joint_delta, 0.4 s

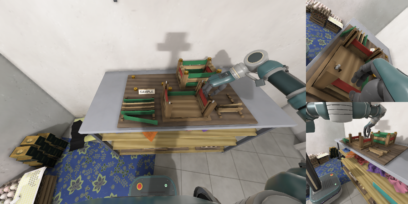R joints 76 70 -72 81 122 -82 -77, 515 -346 941, 4 5 -100, 8 100 5, 15, tips 15 32 124, 23 62 126, 6 62 125, -10 40 65, -21 40 58. Torso joints 642. Base. Camera 130 -30 1359, 63 0 -77, -2 -100 -2

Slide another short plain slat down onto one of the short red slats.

R460624510561449680732499t499500500i500499500m500500500r500500500l500499501 B500500500
